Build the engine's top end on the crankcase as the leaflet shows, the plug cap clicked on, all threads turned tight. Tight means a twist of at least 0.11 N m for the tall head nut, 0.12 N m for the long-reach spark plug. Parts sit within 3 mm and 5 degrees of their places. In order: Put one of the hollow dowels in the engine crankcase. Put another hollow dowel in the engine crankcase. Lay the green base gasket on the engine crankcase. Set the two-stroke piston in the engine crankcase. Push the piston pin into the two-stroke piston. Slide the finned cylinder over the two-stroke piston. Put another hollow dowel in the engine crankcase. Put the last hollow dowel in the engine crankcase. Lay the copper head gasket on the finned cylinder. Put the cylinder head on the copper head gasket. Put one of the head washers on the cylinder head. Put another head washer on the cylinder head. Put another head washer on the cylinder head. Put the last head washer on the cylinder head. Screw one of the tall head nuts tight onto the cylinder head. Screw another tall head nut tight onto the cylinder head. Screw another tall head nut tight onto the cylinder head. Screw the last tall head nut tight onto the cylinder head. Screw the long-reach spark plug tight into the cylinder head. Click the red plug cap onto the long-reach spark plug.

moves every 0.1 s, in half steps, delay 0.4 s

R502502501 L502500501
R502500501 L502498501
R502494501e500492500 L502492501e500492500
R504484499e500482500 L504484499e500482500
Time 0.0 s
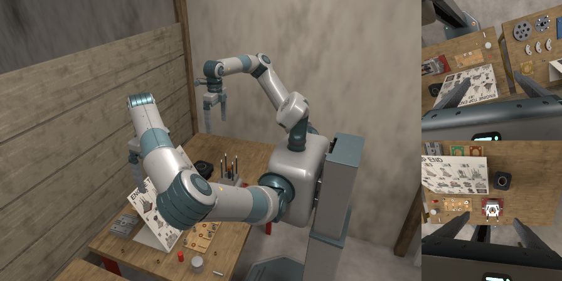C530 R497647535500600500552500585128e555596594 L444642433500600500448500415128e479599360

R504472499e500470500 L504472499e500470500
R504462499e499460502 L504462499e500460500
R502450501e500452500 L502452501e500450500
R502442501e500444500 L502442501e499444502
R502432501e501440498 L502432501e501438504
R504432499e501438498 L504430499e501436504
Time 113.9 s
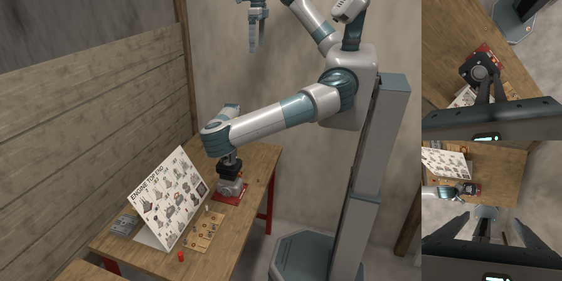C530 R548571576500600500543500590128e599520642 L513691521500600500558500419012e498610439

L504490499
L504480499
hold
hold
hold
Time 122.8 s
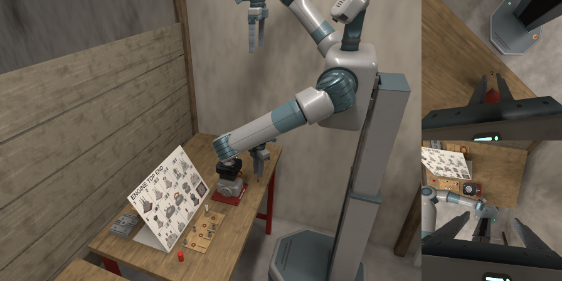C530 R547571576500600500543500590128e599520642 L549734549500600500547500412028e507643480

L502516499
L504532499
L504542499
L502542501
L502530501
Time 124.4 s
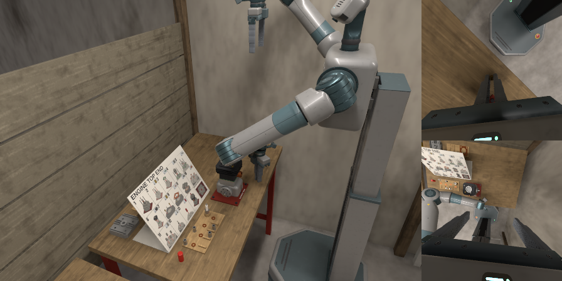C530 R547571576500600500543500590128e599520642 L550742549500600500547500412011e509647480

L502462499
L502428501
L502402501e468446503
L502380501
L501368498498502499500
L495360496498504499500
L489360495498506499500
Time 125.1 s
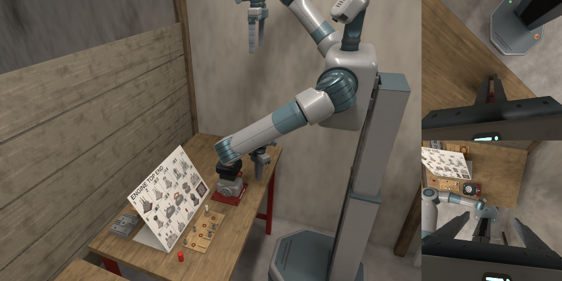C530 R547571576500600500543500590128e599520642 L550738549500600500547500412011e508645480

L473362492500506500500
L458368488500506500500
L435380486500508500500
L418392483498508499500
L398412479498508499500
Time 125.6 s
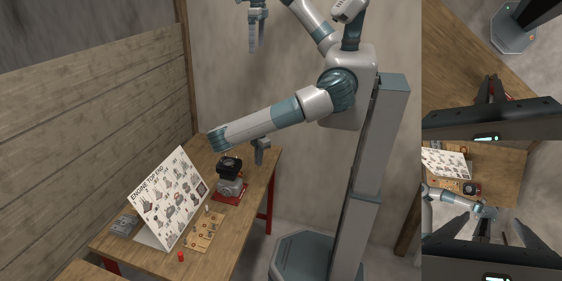C530 R547571576500600500543500590128e599520642 L549713549500600500546500411011e501631481

L384428476498508499500e479420428
L374444475500508500500e486430425
L370454474
L374470475502506501500
L384486478499506502500
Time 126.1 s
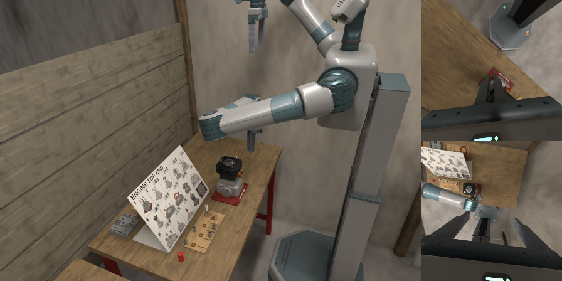C530 R547571576500600500543500590128e599520642 L536690547500600500541500409011e494614474

L416510482499506502500
L449528490
L479528494
hold
hold
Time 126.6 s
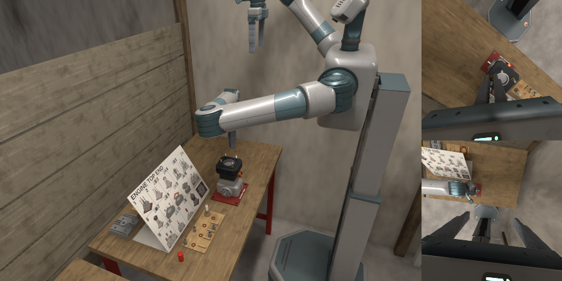C530 R547571576500600500543500590128e599520642 L512681542501600500537500407011e493603460

hold
L502502501
L502502501
hold
L502504501
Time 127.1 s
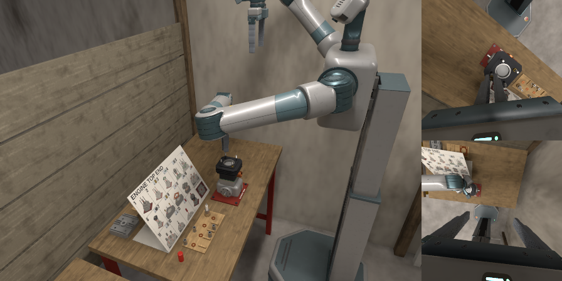C530 R547571576500600500543500590128e599520642 L506685540500600500536500407011e493605458

L504508499
L504514499
L502522499
L502526501
L502528501
L502530501
L502532499
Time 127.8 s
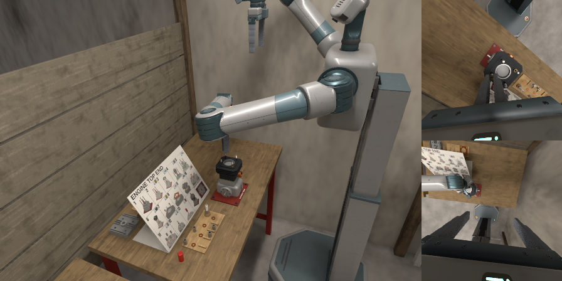C530 R547571576500600500543500590128e599520642 L506686540500600500536500407011e493605458

L502532499
L502530499
L502522499
L502514501500500500510
L502506501500500500506
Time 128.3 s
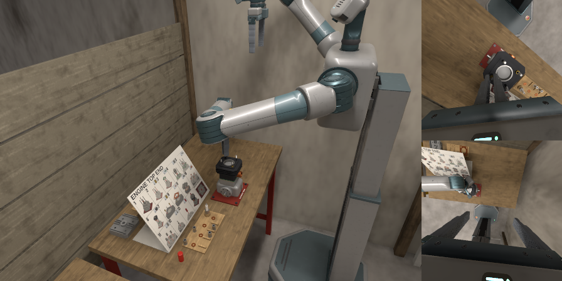C530 R547571576500600500543500590128e599520642 L506692540500600500536500407011e494608458

L502500501
L502492499
L501484498
L501484498
hold
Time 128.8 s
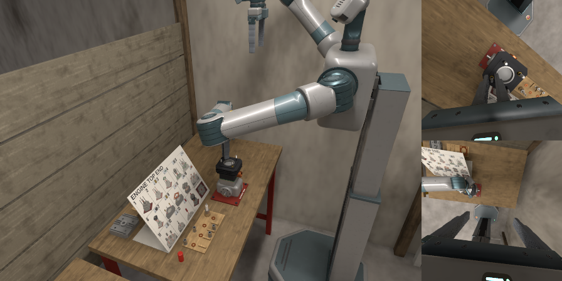C530 R547571576500600500543500590128e599520642 L506695540500600500536500407017e494611458

hold
hold
L502500501500500500492
hold
hold
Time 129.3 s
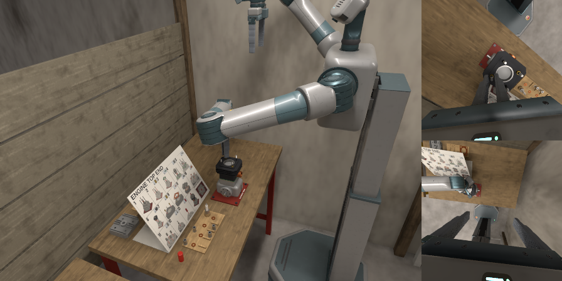C530 R547571576500600500543500590128e599520642 L506693540500600500536500407017e494610458

hold
L502502501
L502508501
L502514501
L502520501
L502524501
L502524501
L502526501
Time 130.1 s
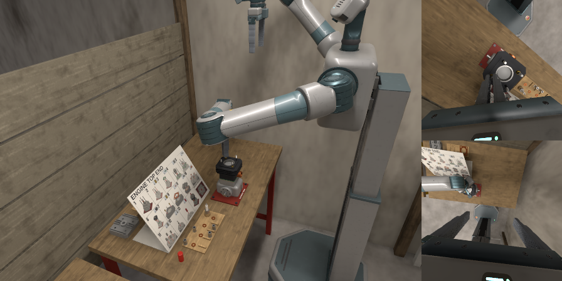C530 R547571576500600500543500590128e599520642 L506693540500600500536499407008e494609458

L502532501
L502536499
hold
hold
hold
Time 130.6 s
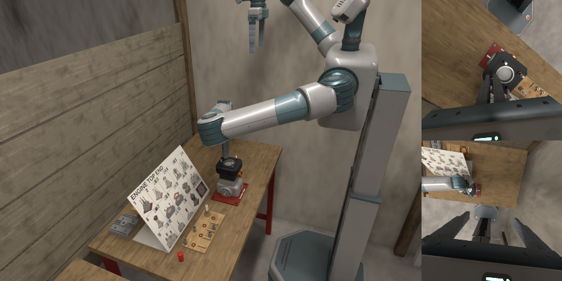C530 R548571576500600500543500590128e599520642 L506695540500600500536500407008e494611458

hold
L502516499
L502498499
L502494499
hold
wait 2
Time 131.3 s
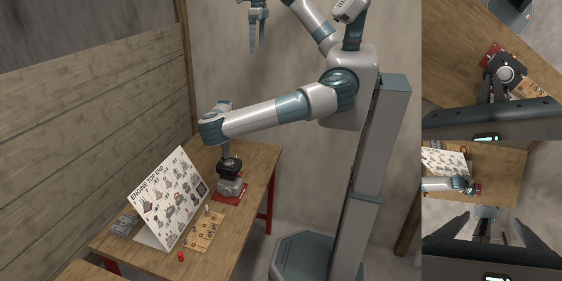C530 R548571576500600500543500590128e599520642 L506695540500600500536500407008e494611459

hold
hold
L500488500502500501512
L500472500
L502446501e494462500
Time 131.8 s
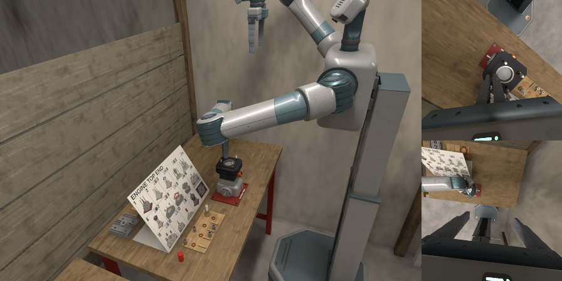C530 R547571576500600500543500590128e599520642 L506694540500600500536499407008e494611458

L504426499
L504412499
L502412499
L502424499
L502442499
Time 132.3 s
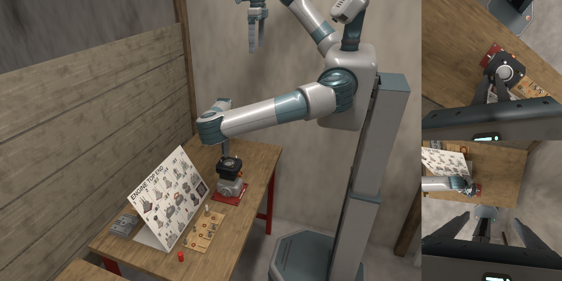C530 R547571576500600500543500590128e599520642 L505690540500600500536500407020e494608458

L502464499
hold
hold
hold
hold
